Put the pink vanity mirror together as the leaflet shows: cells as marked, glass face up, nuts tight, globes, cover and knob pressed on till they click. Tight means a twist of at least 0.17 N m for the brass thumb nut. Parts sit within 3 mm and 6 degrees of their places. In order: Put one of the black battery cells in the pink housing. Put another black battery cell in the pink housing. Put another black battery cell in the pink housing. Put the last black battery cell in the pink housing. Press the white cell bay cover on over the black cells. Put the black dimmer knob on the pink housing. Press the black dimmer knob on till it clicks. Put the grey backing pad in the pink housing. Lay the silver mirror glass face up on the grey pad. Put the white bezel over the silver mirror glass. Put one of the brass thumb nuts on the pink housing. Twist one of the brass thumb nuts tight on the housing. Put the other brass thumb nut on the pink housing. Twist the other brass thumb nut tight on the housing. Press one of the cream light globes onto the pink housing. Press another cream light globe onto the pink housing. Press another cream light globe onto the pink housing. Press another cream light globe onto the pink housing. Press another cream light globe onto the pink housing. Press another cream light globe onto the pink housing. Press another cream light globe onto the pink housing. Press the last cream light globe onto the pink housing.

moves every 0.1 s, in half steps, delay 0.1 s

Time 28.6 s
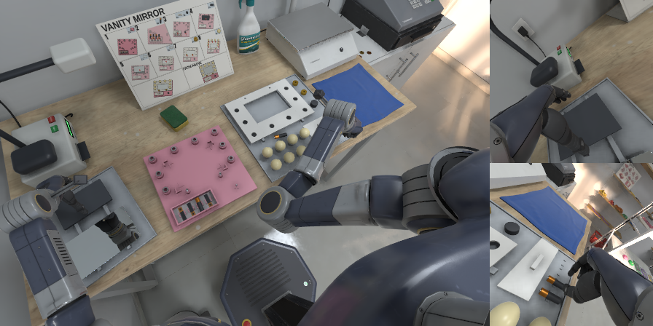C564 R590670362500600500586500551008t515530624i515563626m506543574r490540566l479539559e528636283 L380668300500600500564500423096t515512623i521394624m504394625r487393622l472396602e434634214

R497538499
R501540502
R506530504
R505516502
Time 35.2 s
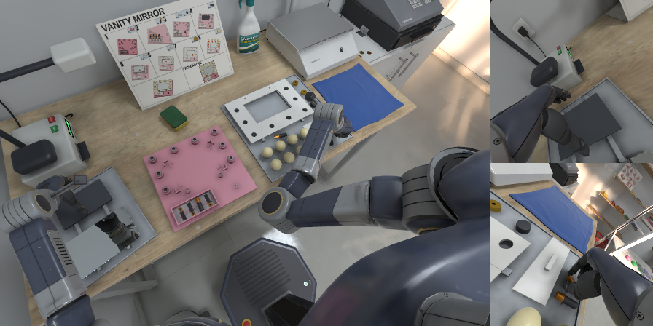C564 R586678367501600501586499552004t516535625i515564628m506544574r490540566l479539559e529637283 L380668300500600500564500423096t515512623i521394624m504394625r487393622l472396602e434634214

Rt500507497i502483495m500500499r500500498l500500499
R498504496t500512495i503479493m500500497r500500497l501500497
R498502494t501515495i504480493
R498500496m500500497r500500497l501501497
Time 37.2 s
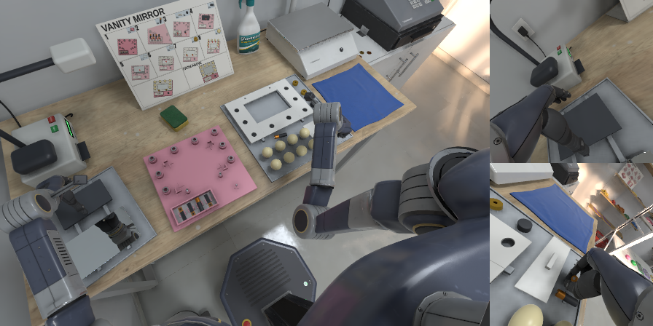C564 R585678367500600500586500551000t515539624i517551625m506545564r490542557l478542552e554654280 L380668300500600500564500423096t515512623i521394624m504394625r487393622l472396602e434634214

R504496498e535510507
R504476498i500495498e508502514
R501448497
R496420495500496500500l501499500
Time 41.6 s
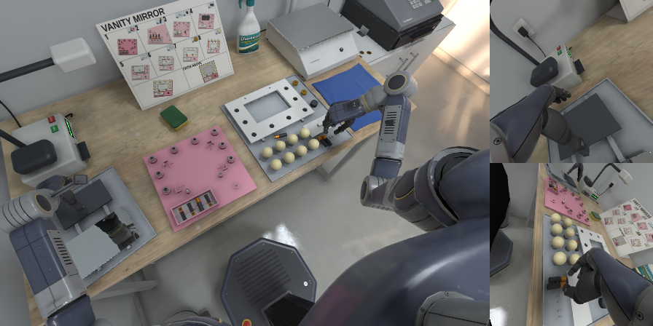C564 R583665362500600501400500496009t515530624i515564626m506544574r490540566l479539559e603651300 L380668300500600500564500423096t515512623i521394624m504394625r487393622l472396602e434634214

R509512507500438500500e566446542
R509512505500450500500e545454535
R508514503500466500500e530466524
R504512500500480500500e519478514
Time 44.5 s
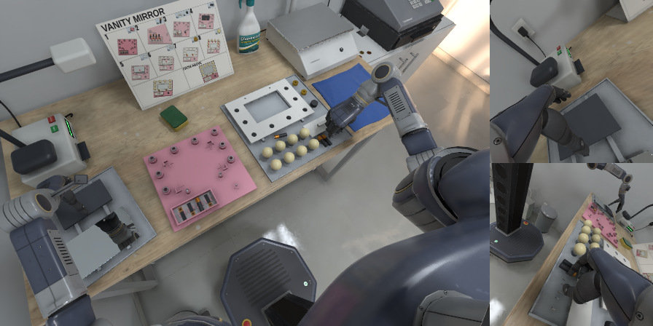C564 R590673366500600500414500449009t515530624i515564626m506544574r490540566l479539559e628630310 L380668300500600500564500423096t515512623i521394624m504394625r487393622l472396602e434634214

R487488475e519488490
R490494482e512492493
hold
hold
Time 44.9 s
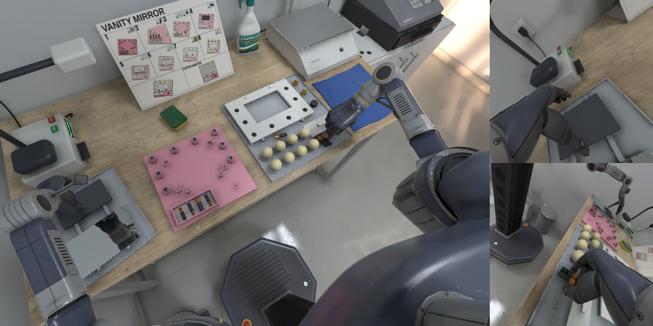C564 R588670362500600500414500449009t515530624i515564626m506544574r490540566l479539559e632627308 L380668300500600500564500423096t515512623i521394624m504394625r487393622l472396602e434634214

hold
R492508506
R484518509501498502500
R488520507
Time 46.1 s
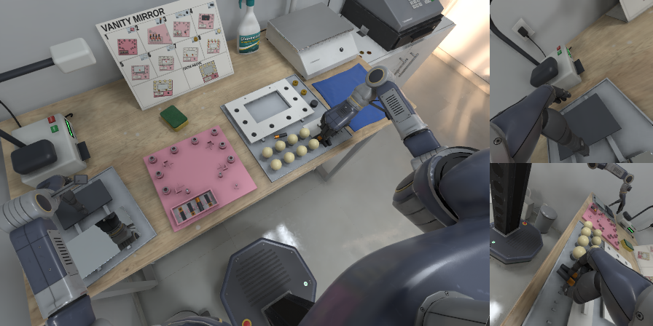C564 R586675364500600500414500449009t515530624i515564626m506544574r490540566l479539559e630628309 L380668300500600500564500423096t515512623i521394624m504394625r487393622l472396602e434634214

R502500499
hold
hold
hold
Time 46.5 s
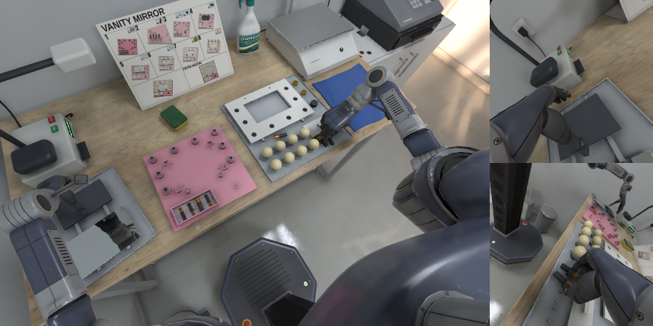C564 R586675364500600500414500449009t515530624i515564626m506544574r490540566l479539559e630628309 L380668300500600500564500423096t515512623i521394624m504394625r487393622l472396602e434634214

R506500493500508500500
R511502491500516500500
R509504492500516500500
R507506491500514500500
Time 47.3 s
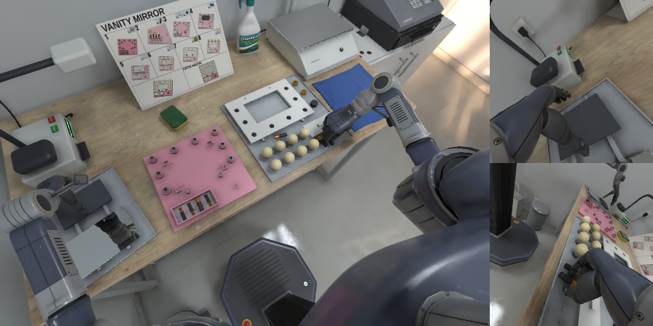C564 R588677363500600500409500459009t515530624i515564626m506544574r490540566l479539559e631631304 L380668300500600500564500423096t515512623i521394624m504394625r487393622l472396602e434634214

Ri500501500
hold
hold
Rt500504500i500496500
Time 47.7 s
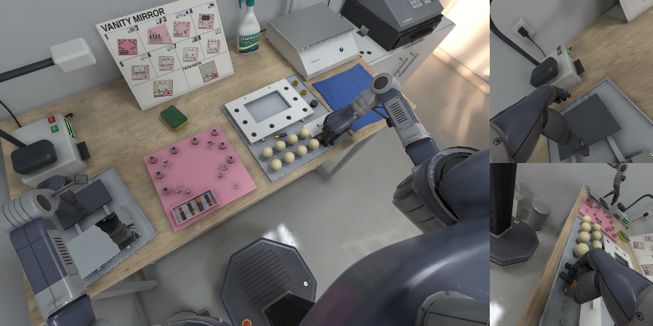C564 R588678362500600500409500459009t515530624i515563626m506544574r490540566l479539559e630631304 L380668300500600500564500423096t515512623i521394624m504394625r487393622l472396602e434634214

R500500496
Rt500504500i500495500
Rt500504500i501495500
Rt501500500i500498499
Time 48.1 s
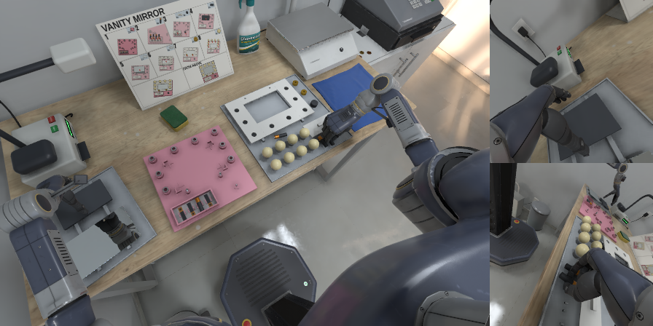C564 R588678362500600500409500459004t515533624i515560626m506544574r490540566l479539559e630631304 L380668300500600500564500423096t515512623i521394624m504394625r487393622l472396602e434634214

Rt501505498i501493497m500500499r500500499l500500499
Rt501511496i502488495m500500497r500500497l500500497
Rt501514495i502486495l501500497
Rm500500497r500500497
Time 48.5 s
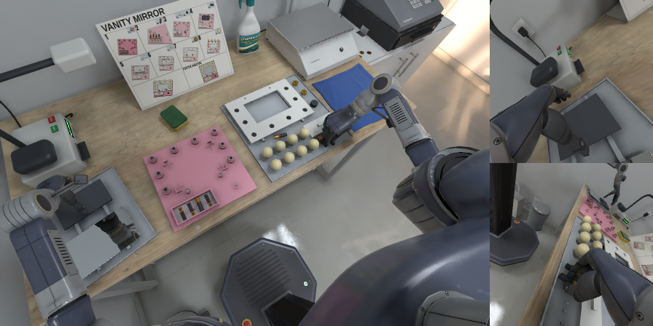C564 R588678362500600500409500459002t515534624i516558625m506544573r490540564l479539557e630632304 L380668300500600500564500423096t515512623i521394624m504394625r487393622l472396602e434634214

Rm500500497r500500497l501501498
Rm500500497l501501498
Rm500500497r500500497l500500498
R501496497t502513496m500500497l500500498
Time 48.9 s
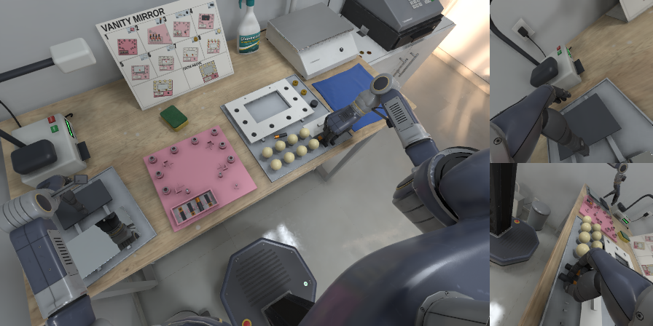C564 R588678362500600500409500459002t515535624i516558625m506544569r490540561l479540555e631631304 L380668300500600500564500423096t515512623i521394624m504394625r487393622l472396602e434634214

R501476497m500500497r500501497l500500498
R498452496
R487430484m500500497r500501498l500501498e514482503
R468420466e514486498
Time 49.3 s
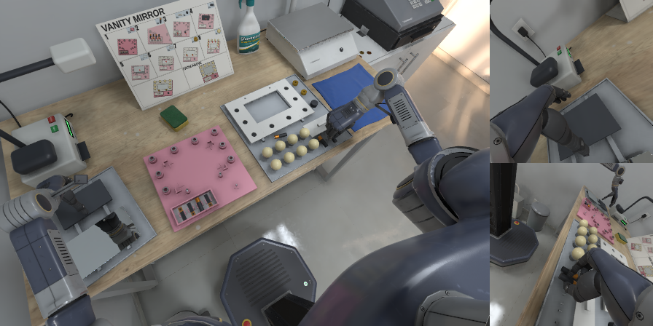C564 R587671361500600500409500459002t515534624i516558625m507544566r490541558l479540552e631630304 L380668300500600500564500423096t515512623i521394624m504394625r487393622l472396602e434634214

R444448441500498500500e502510484
R423484422m500501498r500501499l500501499e488532472
R413500413498498501500e480538467
R412502411498496501500e475538472
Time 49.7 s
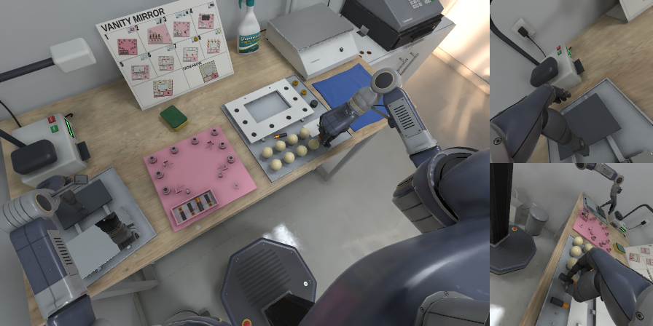C564 R573662348500600500409500458002t515534624i516558625m507545563r490541556l478541551e632632300 L380668300500600500564500423096t515512623i521394624m504394625r487393622l472396602e434634214

R412504411r499502499e473536477
R411504414500498500500e471534482
R408502417501496502500e465530493
R405504421e460528504
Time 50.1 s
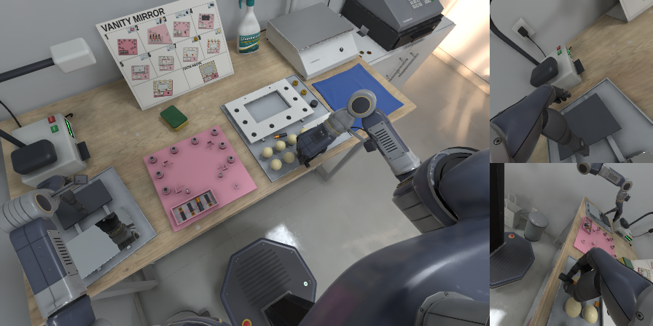C564 R553663329501600500410501456002t515534624i516558625m507546562r490543555l478542550e626640295 L380668300500600500564500423096t515512623i521394624m504394625r487393622l472396602e434634214

R403504426498496501500e455524517
R401502431e447520529
R396502435501498502500e440516538
R394504441501498502500
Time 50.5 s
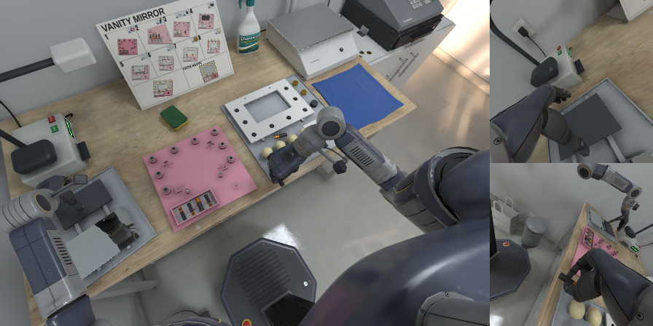C564 R531664313501600500411500454002t515534624i516558625m507546562r490543555l478542550e616645299 L380668300500600500564500423096t515512623i521394624m504394625r487393622l472396602e434634214

R390504447499496503500
R389504454
R387504459501498502500
R385502464501498502500e399476563
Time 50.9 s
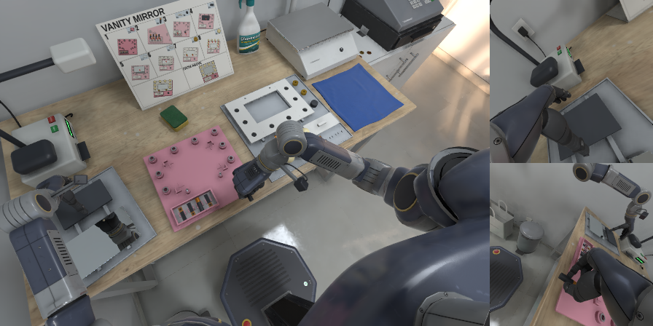C564 R506665302501600499412500452002t515534624i516558625m507546562r490543555l478542550e599647311 L380668300500600500564500423096t515512623i521394624m504394625r487393622l472396602e434634214

R382502468501498502500e395468555
R383502471501498502500e391466540
R386502472502498504500e393466524
R391502473500498504500e398466511
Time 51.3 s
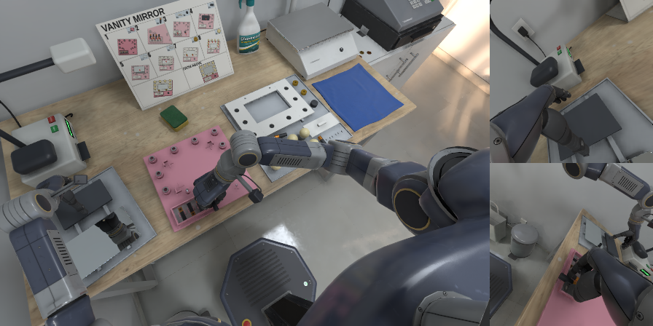C564 R480666295501600500414501450002t515534624i516558625m507546562r490543555l478542550e575640323 L380668300500600500564500423096t515512623i521394624m504394625r487393622l472396602e434634214

R406504477500498504500
R424506485
R451512493
R475518498501500502500
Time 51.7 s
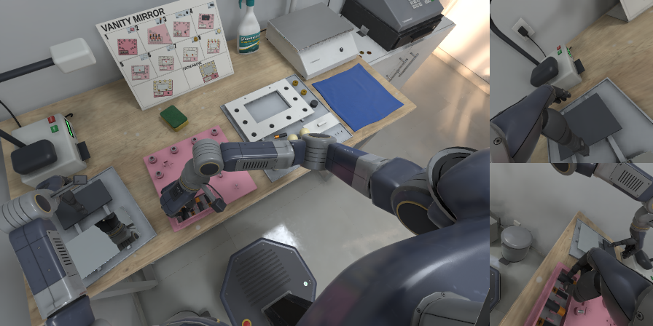C564 R460667289501600500414500448002t515534624i516558625m507546562r490543555l478542550e555634323 L379668300500600500564500423096t515512623i521394624m504394625r487393622l472396602e434634213

R492512501
hold
hold
hold
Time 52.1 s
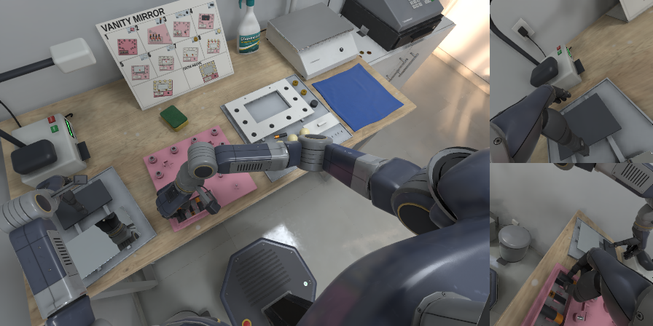C564 R458670289500600500414500448002t515534624i516558625m507546562r490543555l478542550e553633322 L380668300500600500564500423096t515512623i521394624m504394625r487393622l472396602e434634213

hold
hold
hold
R504498500
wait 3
R503506501498500501500
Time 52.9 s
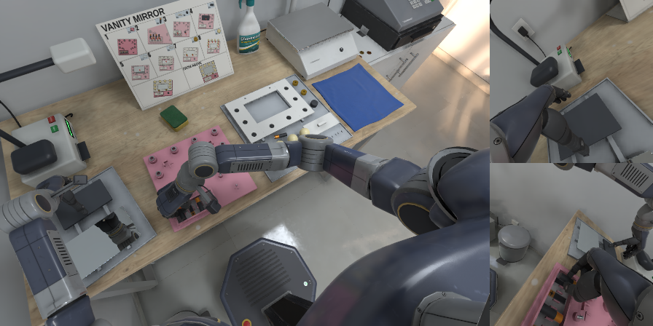C564 R458670290500600500414500448002t515534624i516558625m507546562r490543555l478542550e553633322 L380668300500600500564500423096t515512623i521394624m504394625r487393622l472396602e434634213

R503514501497500499500
R503516501
R503516501
R502516499
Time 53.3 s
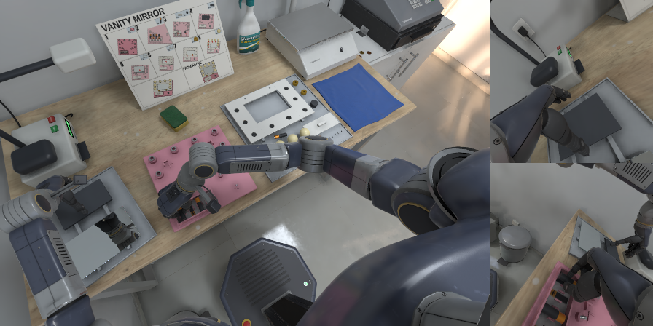C564 R458672290501600499414500448002t515534624i516558625m507546562r490543555l478542550e553634322 L380668300500600500564500423096t515512623i521394624m504394625r487393622l472396602e434634213

R502512499
hold
Rt503514495i502488496
hold
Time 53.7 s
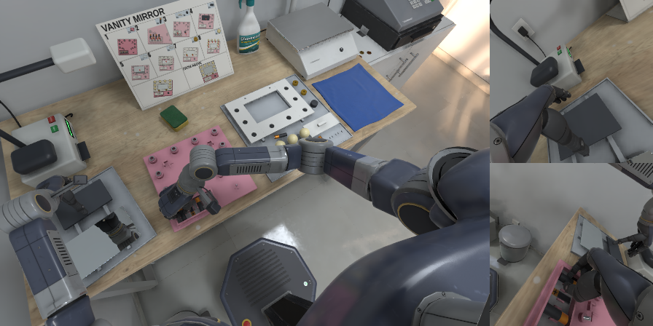C564 R458675290501600499414500448002t515534624i516558625m507546562r490543555l478542550e554635321 L380668300500600500564500423096t515512623i521394624m504394625r487393622l472396602e434634213

hold
Rt501507498i501493498
Rt499499500i500499500
Rt499498500i500501499
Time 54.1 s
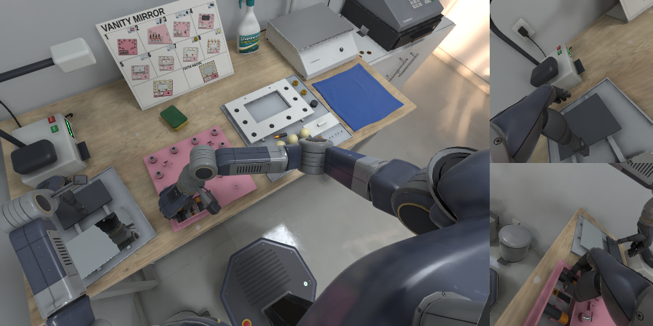C564 R458675290501600499414500448002t516535624i516559625m507546562r490543555l478542550e554635321 L380668300500600500564500423096t515512623i521394624m504394625r487393622l472396602e434634213

Rt500497500i500502499
Rt500498500i500502500
Rt500499500
R511488500501504502500i499502501
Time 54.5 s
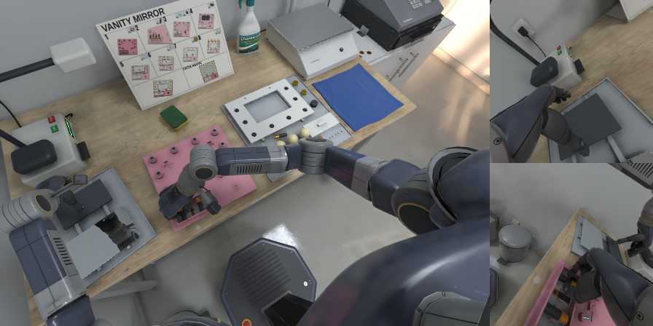C564 R458675290501600499414500448006t515532624i516560625m507546562r490543555l478542550e554635321 L380668300500600500564500423096t515512623i521394624m504394625r487393622l472396602e434634214

R523468503501514502500i499502500
R555466511503532501500i500502500m500499504r500498504l500499503
R598478521506556504500m500500505e598548484
R619486525507568506500t500499500m500497506r500498507l501498506e620566451
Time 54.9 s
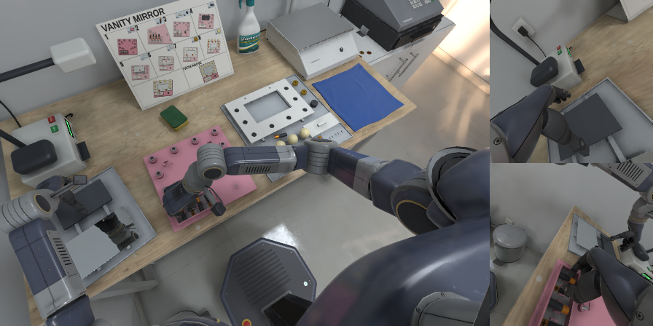C564 R463670291500600500409500459007t515531624i515562625m507545563r490543556l478542551e560638321 L379668300501600500564500423096t515512623i521394624m504394625r487393622l472396602e434634213

R617488524505570507500t500499501m500499506r500500504l501499503e613570413
R607492522505566507500m499501504r500500504e597562387
R586494518504554505500m499501504l500500502e576542398
R570494516503544503500r500500502e561512448
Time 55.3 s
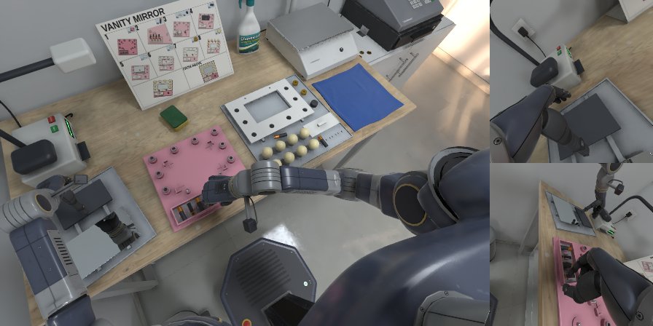C564 R488668297495600505401494510008t515530625i516563625m507544571r490541563l478540556e586653303 L380668300500600500564500423096t515512623i521394624m504394625r487393622l472396602e434634214

R565496516503540503500m500500502r500500502e561488505
R575498522504544505500m500500501l501500502e569466549
R598498530503558507500m500500501r500499501e582450561
R614496538500570511500e590448538
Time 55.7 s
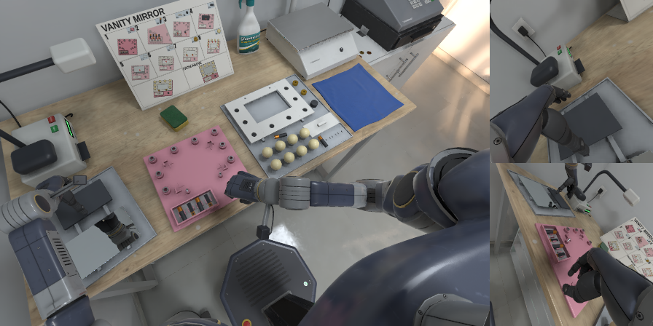C564 R503666301492599510410489542008t515530625i516563625m506544573r490541565l478540558e601651301 L379668300501600500564500423096t515512623i521394624m504394625r487393622l472396602e434634214

R620494547499576513500e587450515
R618494552500580515500e574446516
R615494560500580515500e568446506
R610496570498578516500e562446502
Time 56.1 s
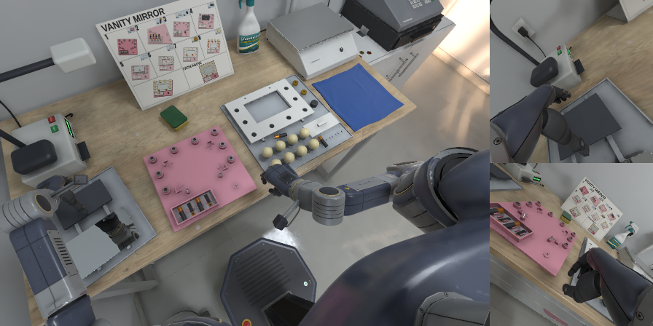C564 R528665311488598515449481584008t515530625i516563625m506544574r490540566l479540559e620639307 L380668300500600500564500423096t515512623i521394624m504394625r487393622l472396602e434634214

R608496576496578517500e561456480
R604494580497578519500e557462469
R601494583498576520500e545462474
R598494587496574521500e537470469
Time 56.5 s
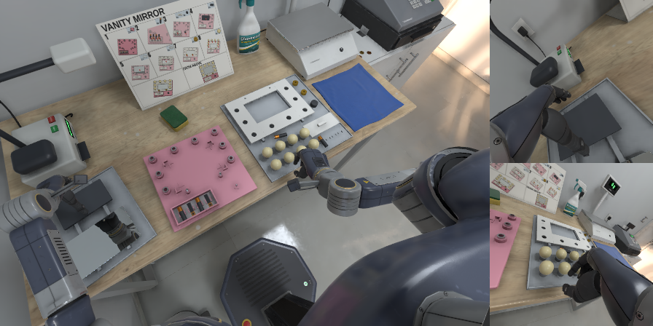C564 R551663327484596521507480598008t515530625i516563625m506544574r490540566l479540559e634628304 L380668300500600500564500423096t515512623i521394624m504394625r487393622l472396602e434634214

R594492588494574522500e528480469
R591492585494572522500e517492473
R582496576494564522500e511494485
R568500562495552519500e503504488
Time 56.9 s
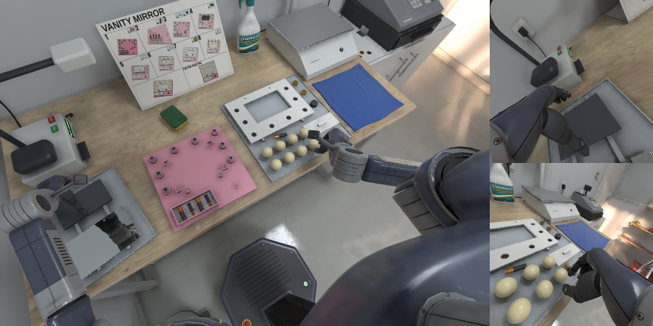C564 R571661347481594527561490578008t515530625i516563625m506544574r490540566l479540559e641622297 L380668300500600500564500423096t515512623i521394624m504394625r487393622l472396602e434634214

R546508541497536512500e495514489
R526514521499520507500e493514490
R512510508e496506495
R502502499500502500500e499502503
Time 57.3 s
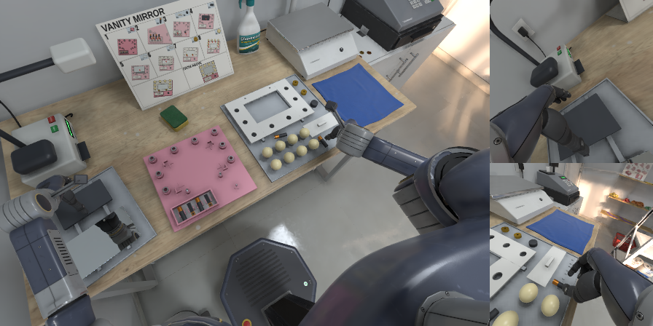C564 R582663357478593531582500557008t515530625i516563625m506544574r490540566l479540559e641624294 L380668300500600500564500423096t515512623i521394624m504394625r487393622l472396602e434634214

hold
hold
R502500499
hold
hold
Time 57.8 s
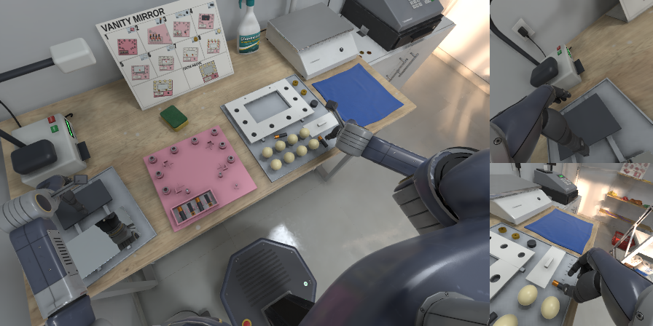C564 R582663358479593531582500557008t515530625i516563625m506544574r490540566l479540559e641624294 L380668300500600500564500423096t515512623i521394624m504394625r487393622l472396602e434634214

R501500497
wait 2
R502520499502502499500
R502542499502504499500
R500552500e496504502
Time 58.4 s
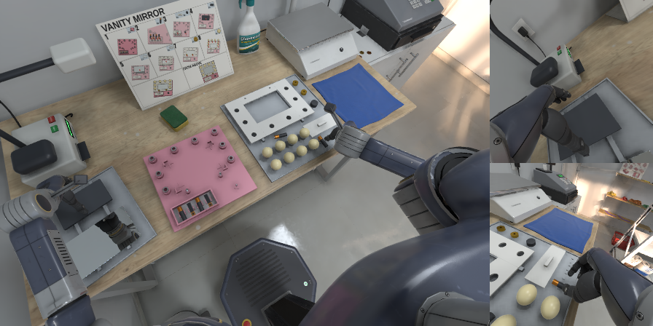C564 R582667358480593531583499556008t515530625i516563625m506544574r490540566l479540559e641625293 L380668300500600500564500423096t515512623i521394624m504394625r487393622l472396602e434634214

R501552497e503486518
R501542497e504486516
R502528499e500498504
R501514497
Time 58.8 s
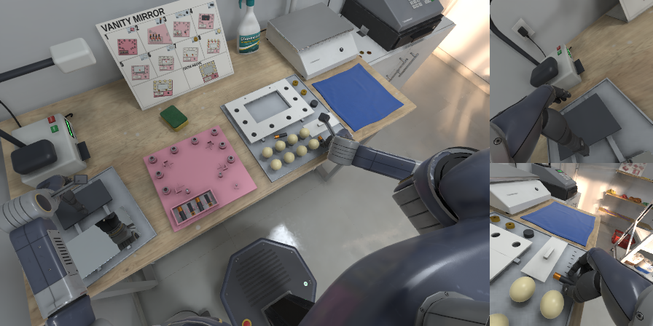C564 R582677358480593532583499555008t515530625i516563625m506544574r490540566l479540559e641624295 L380668300500600500564500423096t515512623i521394624m504394625r487393622l472396602e434634214

hold
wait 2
Rt499505500i500495500
R502500499
Rt499506500i500495500
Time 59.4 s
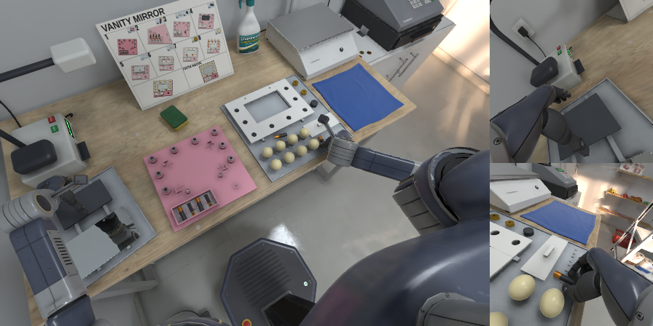C564 R582678357479593532583500555007t516531625i516562626m506544574r490540566l479540559e641624295 L380668300500600500564500423096t515512623i521394624m504394625r487393622l472396602e434634214

Rt499507499i500496500
Rt500506498i501496499
Rt500511496i502490496m500500498r500500498l500500498
Rt501515494i503485494m500500497r500500497
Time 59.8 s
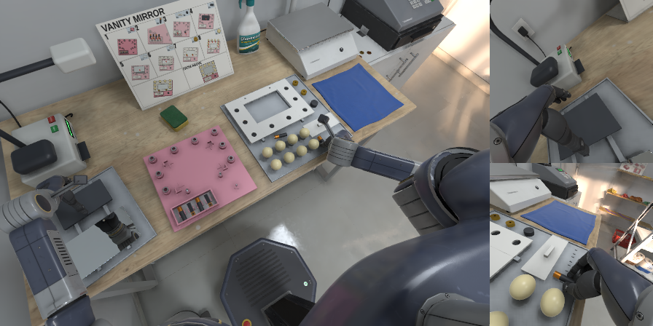C564 R582678357479593532583500555003t516534625i516559626m506544574r490540566l479540559e641624295 L380668300500600500564500423096t515512623i521394624m504394625r487393622l472396602e434634214

Rm500500497r500500497l501500497
R502496499t501515495m500500497r500500497
R502478499t500510497i501490497m500500497r500500497l501500498
R499456498500498500500t500507498i500494498m500500497r500500497l500500498
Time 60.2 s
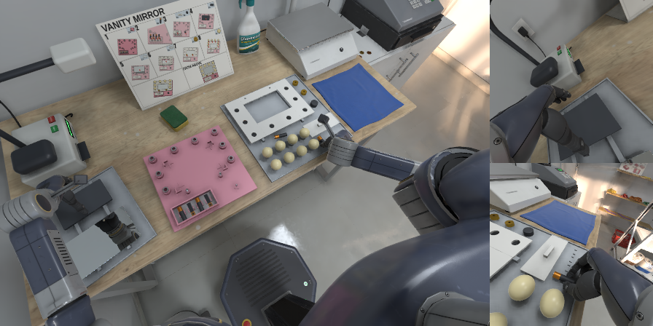C564 R582678358480593532583499555001t516535624i517558625m506544571r490540563l479540556e641624295 L380668300500600500564500423096t515512623i521394624m504394625r487393622l472396602e434634214

R488432488500490496500m500500497r500500497l500500498e506480519
R474418474500478489500t501506499m500500497r500501498l500501498e504472535
R448442450498458481500t502507498i501492497m500500497e498470551
R426476429498438475500t502509498i501491497r500501499l500501498
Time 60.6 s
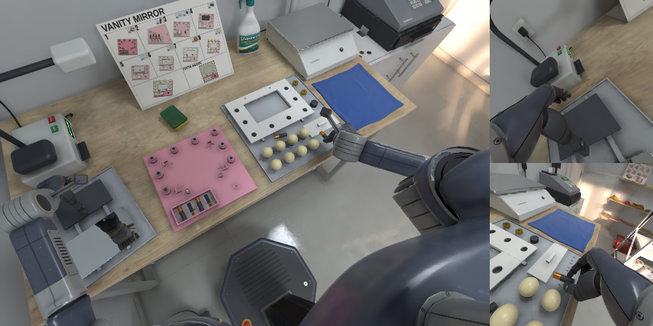C564 R579664355481594530578496562002t515534624i516559626m506544567r490540559l479540554e642620299 L380668300500600500564500423096t515512623i521394624m504394625r487393622l472396602e434634214

R416494421497428473500t502511497i502490497m500500498r500501498
R414498421495426474500t501510497i501492497m500501498e452486581
R414500421494426476500t501508498i501493498r500501498l500501499e440490584
R414500421493426479500t501509497i501491497e429496578
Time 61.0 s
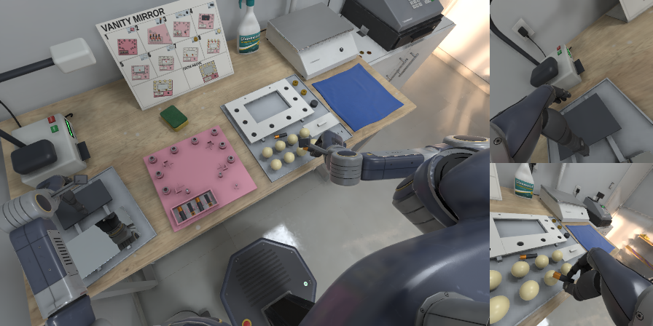C564 R561661338487597519536487593002t516534625i516558625m506545564r490541557l478541552e635615314 L380668300500600500564500423096t515512623i521394624m504394625r487393622l472396602e434634214

R412500427490426481500t501508498i501493498r499501500e422500568
R409500430488424483500t501509497i501491497e421500560
R407500435487424486500t502510497i502490497r500501500e424496552
R404500443486424488500t502512496i502488496r500501499e426488545
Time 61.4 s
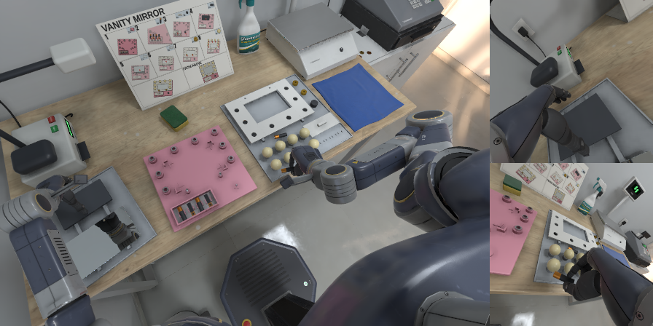C564 R542661322496600507477492597002t516535625i516559625m506545563r490542557l478542551e618615331 L380668300500600500564500423096t515512623i521394624m504394625r487393622l472396602e434634214

R400498449483424492500t501513496i502487495e431478538
R398500454482426493500t501515495i502486494e435472536
R397500461481426495500e435466532
R393498467480424498500i502486495e436464527
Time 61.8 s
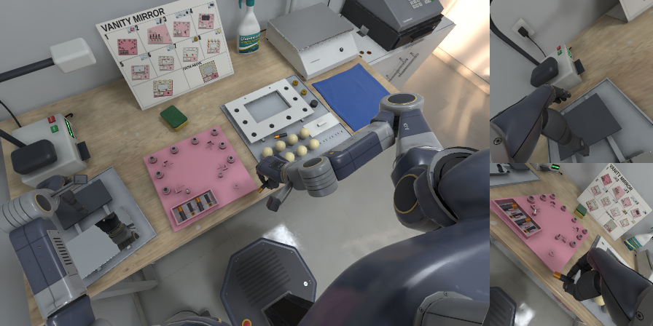C564 R520662310505600495427506568002t516535624i516558625m506545563r490543556l478542551e601612340 L380668300500600500564500423096t515512623i521394624m504394625r487393622l472396602e434634214

R389498474477426501500t502514495e431466523
R387498479476428504500
R388496482475430507500
R392496485475434508500
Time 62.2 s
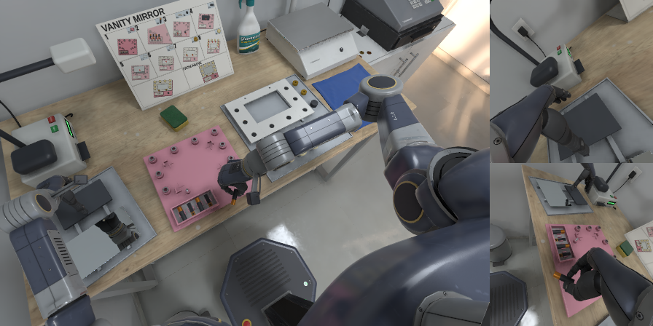C564 R496662303513598484402516516002t516535624i516558625m506545563r490543556l478542551e584604346 L380668300500600500564500423096t515512623i521394624m504394625r487393622l472396602e434634214

R395496488476438510500
R399498489474440511500
R415510489476448510500
R435528491482460508500
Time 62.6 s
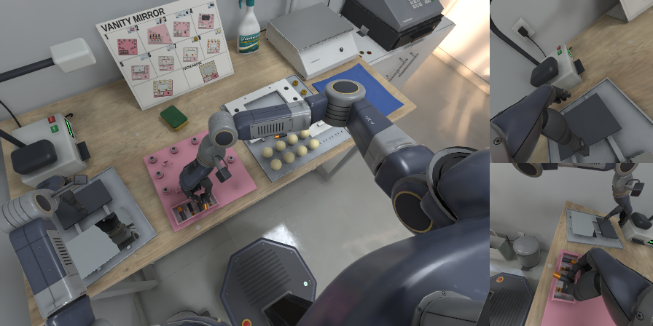C564 R472662299519595474407509464002t516535624i516558625m506545563r490543556l478542551e562609342 L380668300500600500564500423096t515512623i521394624m504394625r487393622l472396602e434634213

R461536495488476507500
R488536497495490504500
R502524499
Rt502512497i502488496m500500499
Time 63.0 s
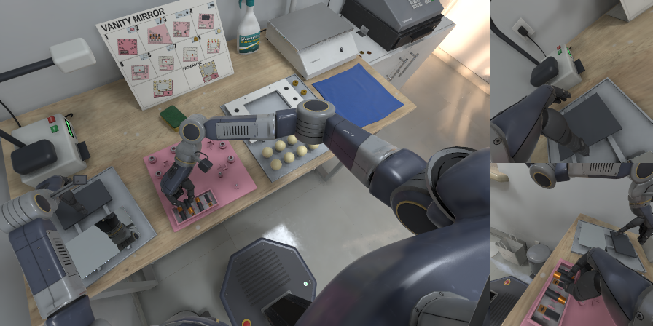C564 R462669297521592468416501445002t516535624i516558625m506545563r490543556l478542551e549615334 L379668300500600500564500423096t515512623i521394624m504394625r487393622l472396602e434634213

R503500501t501507498i501492497
R503498501501500502500t501506499i501493498m500499501
Rr500500501l501499501
Ri501494498m500499502
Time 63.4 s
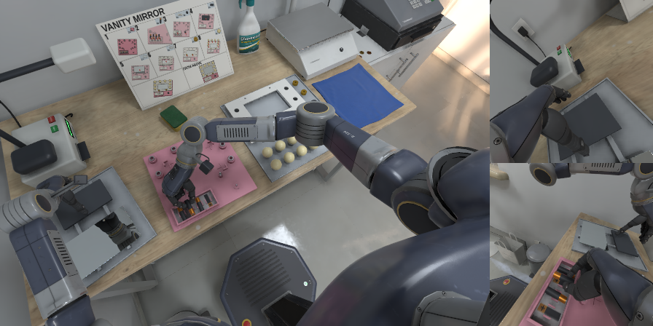C564 R462670297521593469416500445002t516534625i516558625m506545563r490543556l478542551e549616333 L380668300500600500564500423096t515512623i521394624m504394625r487393622l472396602e434634213

Rr500499501
hold
hold
hold
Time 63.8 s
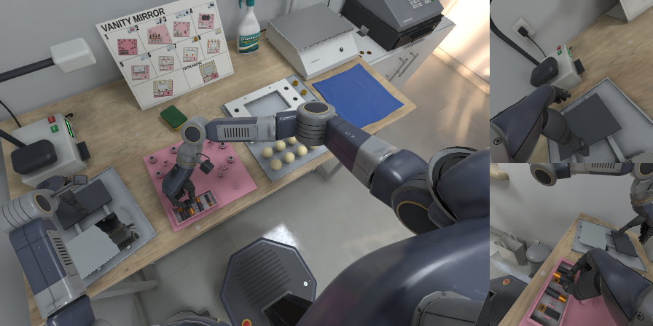C564 R462670297521593469416500445002t516534625i516559625m506544565r490542557l479541552e549616333 L380668300500600500564500423096t515512623i521394624m504394625r487393622l472396602e434634213

R503504501497500499500e495496498
R503512503495502498500
R503516501
R502518499
